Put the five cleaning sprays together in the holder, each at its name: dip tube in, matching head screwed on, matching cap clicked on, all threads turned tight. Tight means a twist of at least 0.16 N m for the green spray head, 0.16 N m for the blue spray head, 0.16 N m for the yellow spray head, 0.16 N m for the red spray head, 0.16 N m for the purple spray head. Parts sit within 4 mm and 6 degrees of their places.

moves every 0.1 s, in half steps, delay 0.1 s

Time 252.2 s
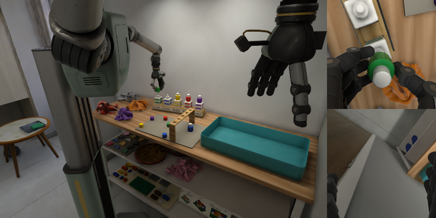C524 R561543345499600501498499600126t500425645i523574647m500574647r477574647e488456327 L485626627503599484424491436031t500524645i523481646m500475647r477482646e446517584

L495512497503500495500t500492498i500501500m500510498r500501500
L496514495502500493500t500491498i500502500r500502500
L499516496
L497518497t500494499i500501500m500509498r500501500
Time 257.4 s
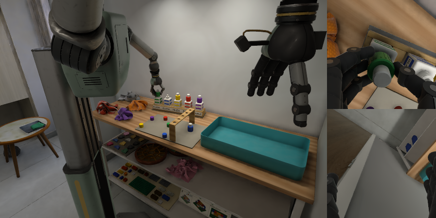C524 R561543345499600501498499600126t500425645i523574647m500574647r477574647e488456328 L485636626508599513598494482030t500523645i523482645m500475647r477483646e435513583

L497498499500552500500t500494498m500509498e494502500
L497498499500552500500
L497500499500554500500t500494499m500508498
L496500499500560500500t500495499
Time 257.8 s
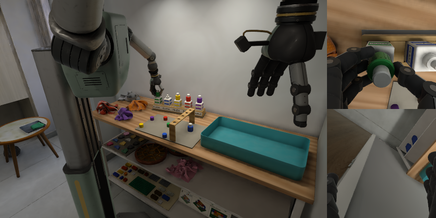C524 R561543345499600501498499600126t500425645i523574647m500574647r477574647e488457328 L485636626513599508581494442031t500523645i523482645m500475647r477484646e435512583

L496498499500548500500t500497499m500504499
L497498499500524500500t500499500m500500501
Lt500501500i500499500m500499500r500499500
Lm500499500
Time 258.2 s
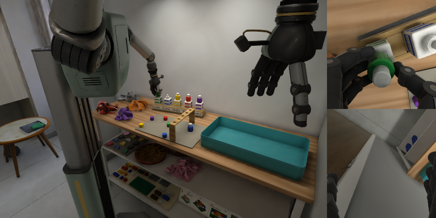C524 R561543345499600501498499600126t500425645i523574647m500574647r477574647e488457328 L485636626515599504562494422032t500524645i523482645m500474647r477484646e435512583

Lt500501500i500498500r500498500
Lt500501500i500498500m500499500r500498500
L499498498t500505499i500494500m500495499r500494500
Lt500508500i500492501r500490501
Lt500506500i500492501r500490501
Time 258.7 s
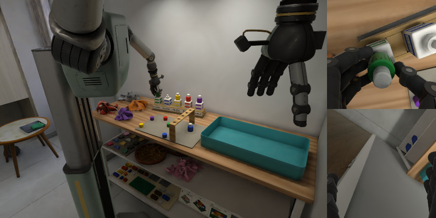C524 R561543345499600501498499600126t500425645i523574647m500574647r477574647e488457328 L485637626515599504563494422040t500528645i523476646m500470647r477478646e436512583

Lt500503500m500499500
Lm500501500
Lm500502500
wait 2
L499496498498500507500
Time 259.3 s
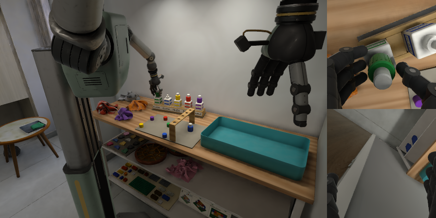C524 R561543345499600501498499600126t500425645i523574647m500574647r477574647e488457328 L485637626515599504563494422043t500531645i523472646m500470646r477471647e436512583

L500496500494500514500
L502498499493502519500
L500498500493496519500
L499496498495472512500
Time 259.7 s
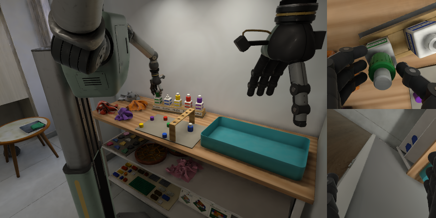C524 R561543345499600501498499600126t500425645i523574647m500574647r477574647e488457328 L485636627505600500563497422043t500531645i523471646m500471646r477471647e443515584

L497496499497444505500
L497496499500418500500
L497498499500400500500
L497498499500392500500
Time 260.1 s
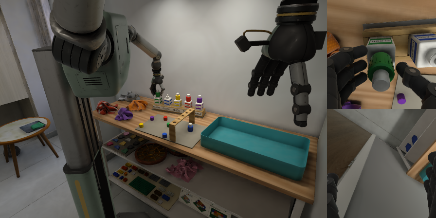C524 R561543345499600501498499600126t500425645i523574647m500574647r477574647e488457328 L485636627501600499592499460043t500531645i523471646m500471646r477471647e444516584

L497498499500392500500
L497498499500390500500
L499498498500388500500
L499498498500390500500
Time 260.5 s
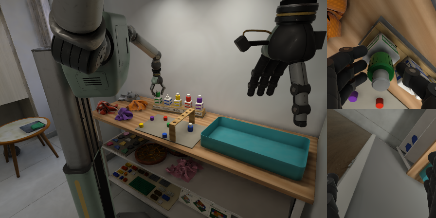C524 R561543345499600501498499600126t500425645i523574647m500574647r477574647e488457328 L485636627501600499596499530043t500531645i523471646m500471646r477471647e444516584

L497498499500392500500
Re503498501 L496498499500390500500e496508499
L497498499500390500500
L499496498500392500500
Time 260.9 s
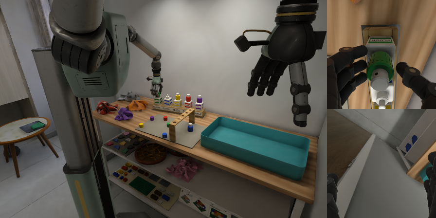C524 R561543345499600501498499600126t500425645i523574647m500574647r477574647e488456328 L485636627501600499534501594043t500531645i523471646m500471646r477471647e443517584

L495498497501390502500
L497498497500390500500
L499498496500390500500
L497496497500390500500
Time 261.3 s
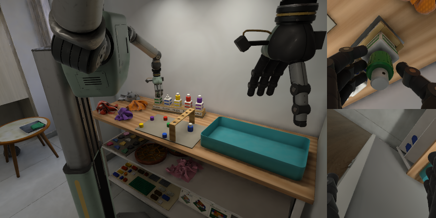C524 R561543345499600501498499600126t500425645i523574647m500574647r477574647e488456328 L485636627501600499455501589043t500531645i523471646m500471646r477471647e443518584

L497498499500392500500
L497498499500392500500
L499498498500390500500e499510498
L499498496500390500500
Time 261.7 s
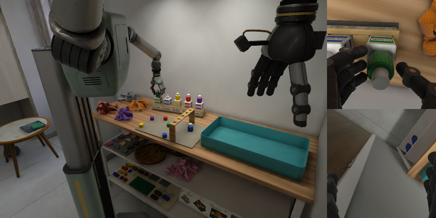C524 R561543345499600501498499600126t500425645i523574647m500574647r477574647e488456328 L484636627501600499404501529043t500531645i523471646m500471646r477471647e443518583

L497496497500390500500
L497496497500390500500
L499498496500392500500
L499498496500392500500
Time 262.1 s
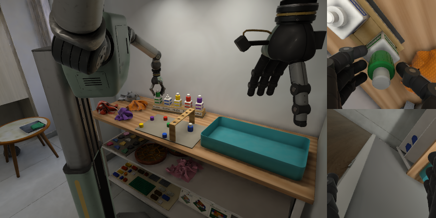C524 R561543345499600501498499600126t500425645i523574647m500574647r477574647e488457328 L485636627501600499414500449043t500531645i523471646m500471646r477471647e442519583

L499498498500394500500t500498500i500501500m500501500r500502500
L497498499500406500500t500495500i500505500m500505500r500505500
L499498498502428499500
L497498499502458499500t500495500i500505500m500505500r500505500
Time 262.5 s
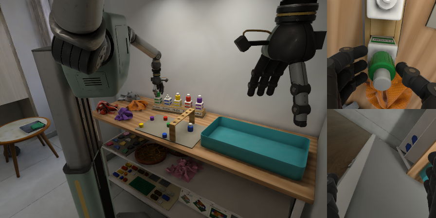C524 R561543345499600501498499600126t500425645i523574647m500574647r477574647e488457328 L485636627501600499469499405038t500529645i523474646m500473646r477474647e442519583

Lt500495500i500504500m500505500r500504500
Lt500498500i500501500m500501500r500501500
Lt500492498i500503499m500504499r500503499
L499498496t500487495i500505498m500507498r500505498
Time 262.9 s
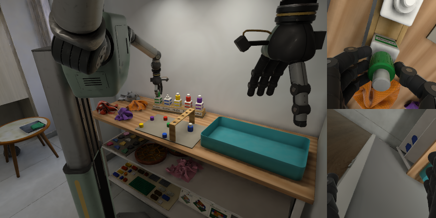C524 R561543345499600501498499600126t500425645i523574647m500574647r477574647e488457328 L485636627501600499481499402033t500526645i523478646m500475647r477478646e441519583

Lt500485495i500506498m500508498r500506498
L496496495500504500500t500486495i500507498m500512497r500507498
L496496495500528500500t500488496i500505499
L497498497500558500500t500489497m500516496
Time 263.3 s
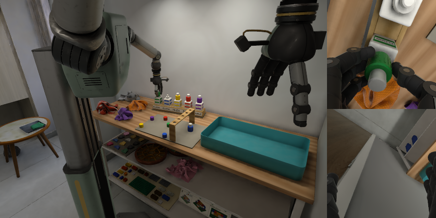C524 R561543345499600501498499600126t500425645i523574647m500574647r477574647e488457328 L485636626501600499480500402030t500521643i523483644m500473647r477483645e441519583

L497498499500584500500r500502500
L497498499500600500500t500490497m500517496
L496498499500608500500t500491497m500512497
L496498499500608500500t500493498i500499501m500511498r500500501
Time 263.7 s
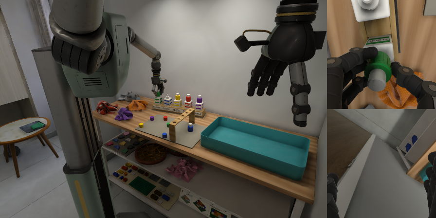C524 R561543345499600501498499600126t500425645i523574647m500574647r477574647e488457328 L484637626501600499423500436030t500521644i523486644m500473647r477486644e442518583

L497498499500610500500t500495499i500498502m500510498r500499501
L498498501500610500500t500496499i500497501r500498501
L498498501500610500500t500498500i500497501m500509499r500497501
L500498500500610500500t500499500i500497501m500508499r500497501
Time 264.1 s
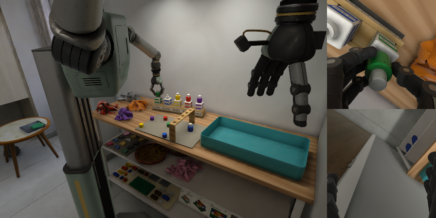C524 R561543345499600501498499600126t500425645i523574647m500574647r477574647e488457328 L484637627501600499400501502031t500522645i523484645m500473647r477485645e442517583

L500498500500608500500t500499500m500507499r500497501e506508500
L500498500500610500500t500499499i500498500
L501498502502610499500i500498500r500498500
L498498501502608499500t500499499m500505499r500498500
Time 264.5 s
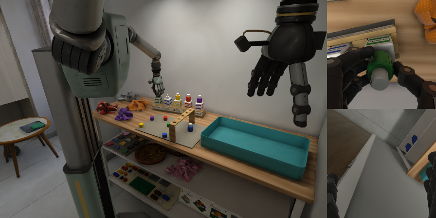C524 R561543345499600501498499600126t500425645i523574647m500574647r477574647e488457328 L485637627501600498433502574032t500524645i523481646m500475647r477482646e443518584

L497498499500610500500t500498500r500499500
L499498498500610500500t500495499i500501500m500508498r500501500
L499498498502608499500t500491497i500503499m500509497r500503499
L501498497502610499500t500490497i500504499m500510497r500504499
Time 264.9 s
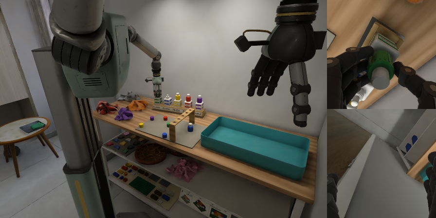C524 R561543345499600501498499600126t500425645i523574647m500574647r477574647e488457328 L485637627501600499518501598031t500524645i523481646m500475647r477481646e444517584

L499498498500610500500t500492497m500509497
L499498498500610500500t500493498i500501500m500509498r500501500
L499498496502610499500t500495499m500508498
L501498496502608499500t500496499i500499500r500499500
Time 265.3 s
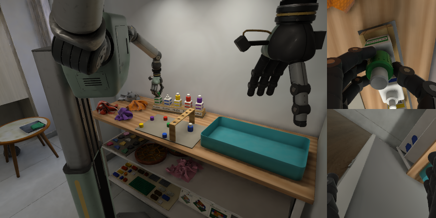C524 R561543345499600501498499600126t500425645i523574647m500574647r477574647e488457328 L485637627501600499584500554030t500522644i523484645m500474647r477484645e445516584

L499498496500610500500t500497499
Re502500499 L499498496500610500500m500507498r500498500e498506501
L499498496500610500500t500497500i500499501
L499498496499608498500t500496499m500509498r500499500
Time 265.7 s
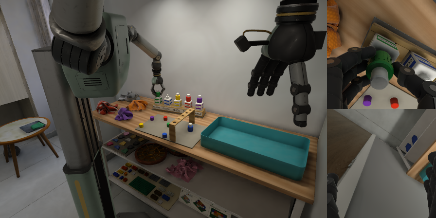C524 R561543345499600501498499600126t500425645i523574647m500574647r477574647e488457328 L485637627501600499597499476031t500523645i523483645m500474647r477483646e445516584

L494498495500596500500t500493498i500501500m500510498r500501500
L497496497500572500500t500495499i500501500m500507499
L499496498500540500500t500498500m500502500r500501500
L497498499500514500500t500501500i500499500m500499500r500499500
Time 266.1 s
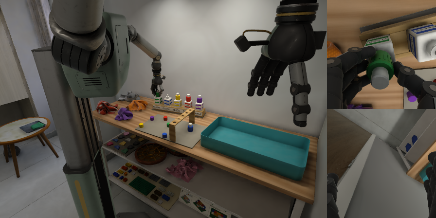C524 R561543345499600501498499600126t500425645i523574647m500574647r477574647e488457328 L485637626501600499565499424031t500523645i523483646m500475647r477483646e445516584

Li500498500r500498500
Lt500502500m500499499r500497500
Li500498500m500499499
Lt500504500i500496500m500497500r500496500
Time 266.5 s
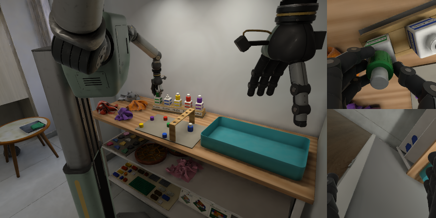C524 R561543345499600501498499600126t500425645i523574647m500574647r477574647e488457328 L485637626501600499563499422034t500525645i523481646m500473647r477481646e445516584

L499496496t500506500i500491500m500494500r500492500
Lm500496500r500492501
Li500493501m500498500r500493501
Lm500501500
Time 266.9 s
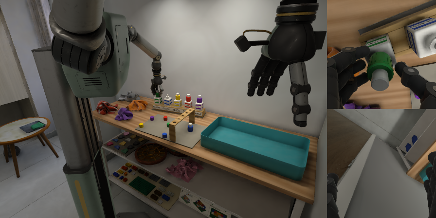C524 R561543345499600501498499600126t500425645i523574647m500574647r477574647e488457328 L485637626501600499563499422044t500530645i523473646m500468647r477473646e445516584

Lm500502500
Li500499500
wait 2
L498498501500474500500
L496498501500442500500
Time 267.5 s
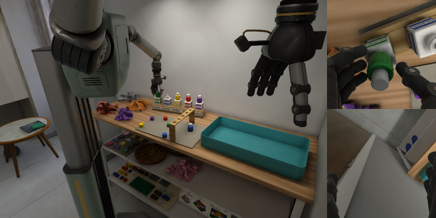C524 R561543345499600501498499600126t500425645i523574647m500574647r477574647e488457328 L485637626501600499568499427043t500531645i523471647m500470647r477471647e445516584

L496498499502416499500
L497498499502402499500
L497498499500394500500
L497498499500392500500
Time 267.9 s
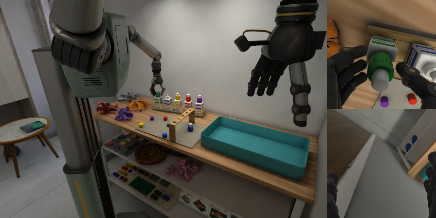C524 R561543345499600501498499600126t500425645i523574647m500574647r477574647e488457328 L485637627501600499598499478043t500531645i523471647m500470647r477471647e444516584

L497498499500394500500
L497498499500394500500
L497498499500392500500
L499498498500392500500
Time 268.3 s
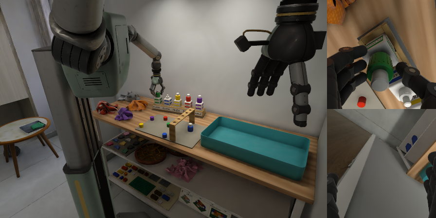C524 R561543345499600501498499600126t500425645i523574647m500574647r477574647e488457328 L485637627501600499578500563043t500531645i523471647m500470647r477471647e445516584

Re503500503 L497498499500394500500e496508499
L497498497500392500500
L497496499500392500500
L496498499500392500500
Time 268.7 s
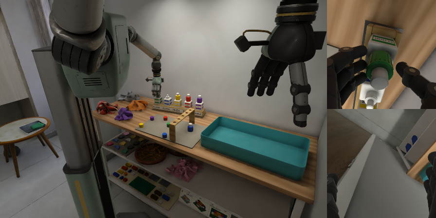C524 R561543345499600501498499600126t500425645i523574647m500574647r477574647e488457328 L485637627501600499510501600043t500531645i523471647m500470647r477471647e444517584

L497498499500392500500
L499498496500392500500
L497498497500392500500
L497498499500394500500
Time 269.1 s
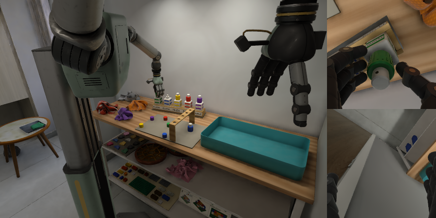C524 R561543345499600501498499600126t500425645i523574647m500574647r477574647e488457328 L485637627501600499435502576043t500531645i523471647m500470647r477471647e444517584

L497496499500392500500
L497498497500394500500
L497498497500394500500
L499498498500394500500e499510498
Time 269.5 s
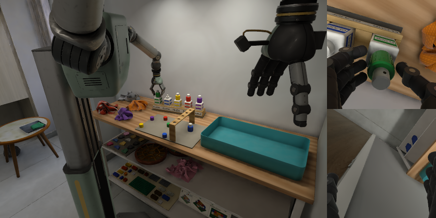C524 R561543345499600501498499600126t500425645i523574647m500574647r477574647e488457328 L484637627501600499400501506043t500531645i523471647m500470647r477471647e443517584

L499496498500394500500
L499496496500392500500
L497498497500392500500
L497498497500396500500t500498500i500502500m500502500r500502500
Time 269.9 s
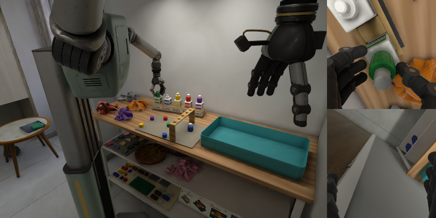C524 R561543345499600501498499600126t500425645i523574647m500574647r477574647e488457328 L485637627501600499420500440043t500531645i523471647m500470647r477471647e442518583

L499498496500410500500t500494500i500505500m500505500r500505500
L499498496500428500500m500505500
L499498496500458500500t500494500i500505500m500505500r500505500
L497498497500490500500t500496500i500505500m500505500r500504500
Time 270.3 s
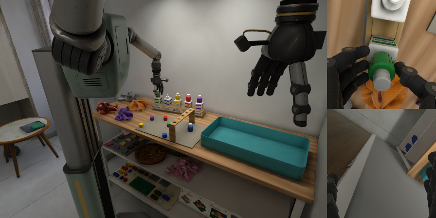C524 R561543345499600501498499600126t500425645i523574647m500574647r477574647e488457328 L485637626501600499468499405034t500526645i523475647m500474647r477475646e442519583

L497498497500526500500t500495498i500502499m500503499r500502499
L497498497500556500500t500490497i500504499m500506499r500504499
L496498499500582500500t500484494i500506498m500509497r500506498
L496496499499600498500
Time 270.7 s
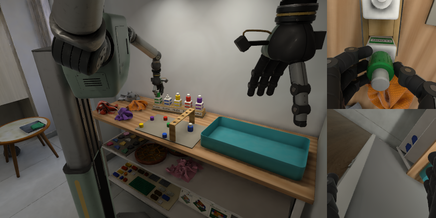C524 R561543345499600501498499600126t500425645i523574647m500574647r477574647e488457328 L484637626501600499445499417031t500523645i523479646m500475647r477479646e442518583

L497496499499606498500t500486495i500506499m500513497r500506499
L497498499502606499500t500489496m500515496
L498498501502608499500t500490497m500516496r500502500e504506501
L498498501500606500500t500492498i500501500m500513497
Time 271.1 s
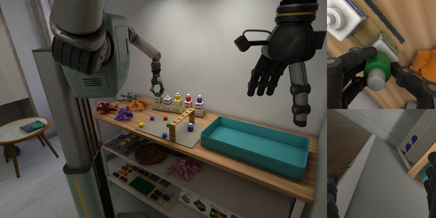C524 R561543345499600501498499600126t500425645i523574647m500574647r477574647e488457328 L484637627501600499401501490030t500520644i523485645m500472647r477485645e442518584

L500498500500608500500t500494499i500499500m500511498r500498501
L496498501500608500500t500496499i500498500m500510498r500497501
L498498501500608500500t500498499i500496501m500509498r500496501
L500498500502608499500t500499500m500508499r500496501
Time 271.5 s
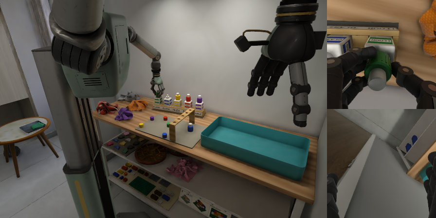C524 R561543345499600501498499600126t500425645i523574647m500574647r477574647e488457328 L484637627501600499423502564031t500521644i523483645m500473647r477483645e444517584

L500496500502608499500t500499500i500497501
L500496500500608500500m500509498
L499498498500606500500t500497499
L501498497502606499500m500507498
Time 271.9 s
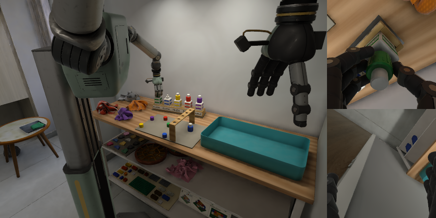C524 R561543345499600501498499600126t500425645i523574647m500574647r477574647e488457328 L485637627501600498483502598031t500523645i523481646m500474647r477481646e444517584

L501498497502608499500
L499498498500608500500m500507498
L499498498500608500500t500495499m500508498
L501498496502608499500i500501500r500501500e500506500
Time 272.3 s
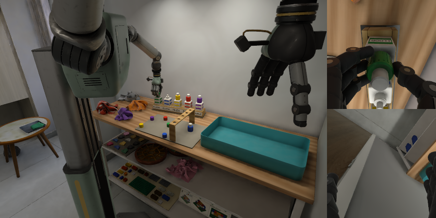C524 R561543345499600501498499600126t500425645i523574647m500574647r477574647e488457328 L485637627501600498559501581031t500523645i523481646m500474647r477481646e445517584

L501498496502608499500
L501498496500606500500
L497498497500608500500m500507499
L499498496500608500500t500497499i500499500m500506499r500499500
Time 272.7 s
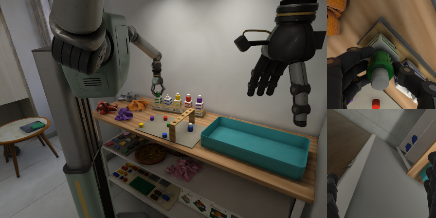C524 R561543345499600501498499600126t500425645i523574647m500574647r477574647e488457328 L485638627501600499599499514031t500523645i523481646m500475647r477481646e445517584

L497498497500608500500
L496498495500606500500t500498499i500498500r500498500
L497498497500592500500m500505498
L497498497500572500500t500498499m500504499
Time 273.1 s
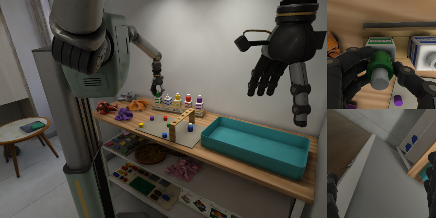C524 R561543345499600501498499600126t500425645i523574647m500574647r477574647e488457328 L485638626500600499576499435031t500524645i523480646m500475647r477480646e446516584

L497496497499540498500t500499500i500501500m500501500r500501500
Lt500500501i500501500m500499500r500501500
L497496499502502499500t500501500i500499500m500499500r500499500
Lm500499500
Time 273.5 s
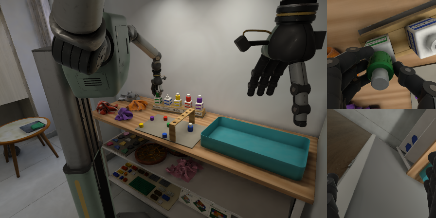C524 R561543345499600501498499600126t500425645i523574647m500574647r477574647e488457328 L485638626501600499563498422033t500524646i523480646m500473647r477480646e445516584

L499498498500500500500t500501500i500498500m500499500r500498500
Lt500503500i500497500m500497500r500497500
Lt500506499i500493500m500494499r500493500
Li500493500m500496499r500493500
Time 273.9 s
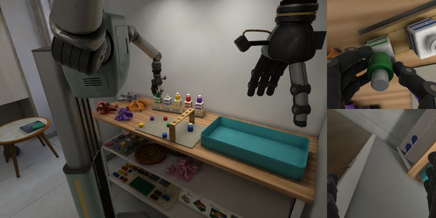C524 R561543345499600501498499600126t500425645i523574647m500574647r477574647e488457328 L485638626501600499563499422039t500527645i523477646m500471647r477477646e445516584

Lm500499500
Lt500502500m500502500
hold
Li500499501
hold
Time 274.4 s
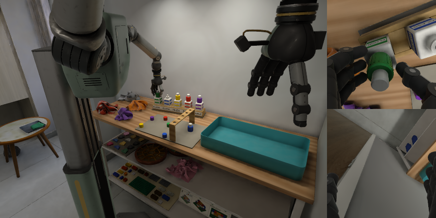C524 R561543345499600501498499600126t500425645i523574647m500574647r477574647e488457328 L485638626501600499563499422043t500531645i523471646m500470647r477471646e445516584

hold
L496498499500472500500
L496498501500442500500
L498498501500418500500
L497498499500402500500
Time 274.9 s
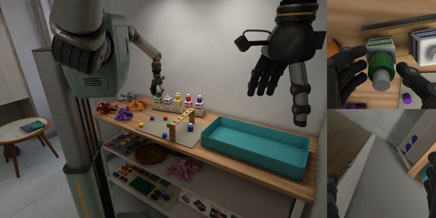C524 R561543345499600501498499600126t500425645i523574647m500574647r477574647e488457328 L485638627501600499587499451043t500531645i523471647m500470647r477471646e445516584

L497498499500396500500
L497496499500394500500
L497498499500394500500
L497498499500394500500
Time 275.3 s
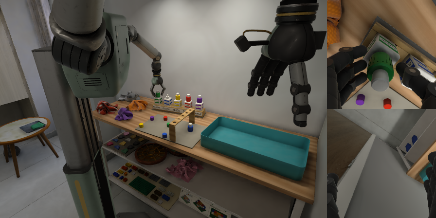C524 R561543345499600501498499600126t500425645i523574647m500574647r477574647e488457328 L485638627501600498597499526043t500531645i523471647m500470647r477471646e445516584

L497498499500394500500
L497496499500396500500
L497498499500394500500
L497498497500392500500
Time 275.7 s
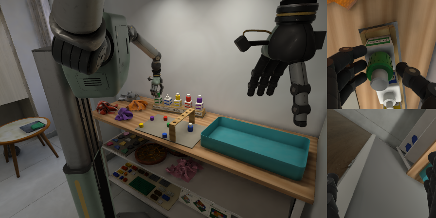C524 R561543345499600501498499600126t500425645i523574647m500574647r477574647e488457328 L485638627501600499549501587043t500531645i523471647m500470647r477471646e445516584

L497498497501394502500
L497498499501396502500
L499498498500394500500
Re503500501 L497498497500392500500e494508500
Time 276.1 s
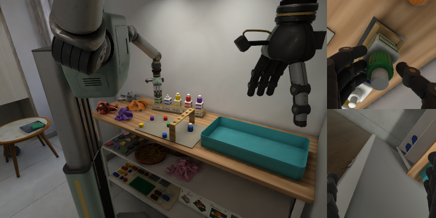C524 R561543345499600501498499600126t500425645i523574647m500574647r477574647e488457328 L485638627501600499483501599043t500531645i523471647m500470647r477471646e445516584

L497496497500394500500
L499496498499394498500
L496498499500394500500
L497498499500394500500
